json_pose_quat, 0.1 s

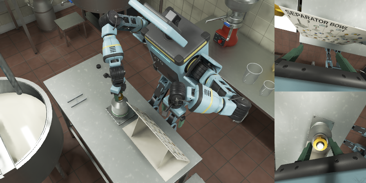R 456 -5 187, -1 0 -100, -85 -53 1, 56. L 380 360 334, 0 0 -100, 0 -100 0, 110. Base. Camera 933 771 1411, -38 -47 -79, -79 61 1
{"right": {"position": [0.456, -0.005, 0.187], "rotation": [0.001, 0.874, -0.486, -0.004], "gripper": 0.056}, "left": {"position": [0.380, 0.360, 0.334], "rotation": [0.000, 1.000, 0.001, 0.000], "gripper": 0.110}, "base": [0.000, 0.000, 0.000]}

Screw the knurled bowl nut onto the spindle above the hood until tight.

{"right": {"position": [0.456, -0.004, 0.187], "rotation": [0.001, 0.963, -0.270, -0.002]}}
